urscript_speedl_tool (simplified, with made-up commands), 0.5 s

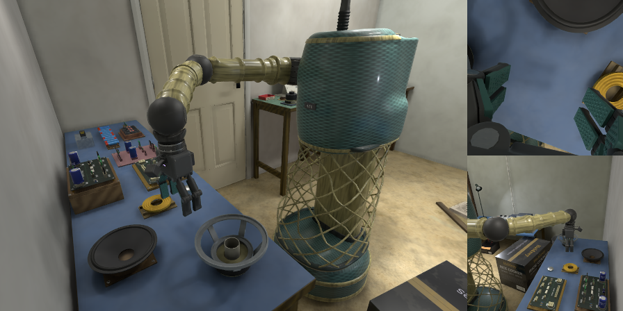R -155 375 542, 0 100 0, -69 0 73, 97. Camera 463, -2 42 91, 100 4 0

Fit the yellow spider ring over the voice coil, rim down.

speedl(in_tool([0.015, 0.218, 0.037, 0.01, 0.01, 0.00]), a=5)
rq_move(22)
